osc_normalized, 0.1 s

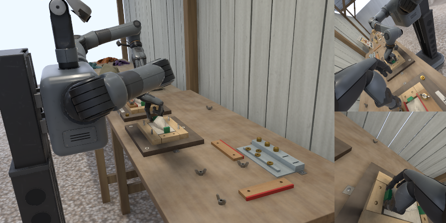R 412 271 65, 1 -3 -100, 97 -24 1, 14, tips 16 25 123, 25 65 125, 6 45 63, -14 43 57. L 416 539 242, 1 0 -100, 0 100 0, 71, tips 16 -3 123, 27 -90 125, 6 -90 125, -13 -40 66. Base. Camera 23 -981 542, 32 89 -32, 93 -36 -6

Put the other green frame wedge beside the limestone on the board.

[0.000, 0.002, 0.018, 0.000, 0.000, 0.000, 0.51, 0.003, -0.016, 0.000, 0.004, 0.023, 0.000, 0.000, -0.003, 0.022, 0.000, -0.007, 0.019, 0.000, 0.000, 0.000, 0.000, 0.000, 0.000, -0.48, 0.000, 0.000, 0.000, 0.000, 0.000, 0.000, 0.000, 0.000, 0.000, 0.000, 0.000, 0.000, 0.000, 0.000, 0.000]
